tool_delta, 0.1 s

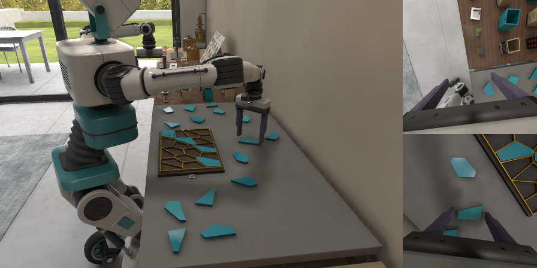R 197 533 1037, 0 100 0, -77 0 64, 92. L -265 427 1496, 0 100 0, 99 0 10, 128. Base. Camera 568, 0 45 89, 100 0 0

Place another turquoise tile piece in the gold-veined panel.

R500500511 L500500500 B500500500
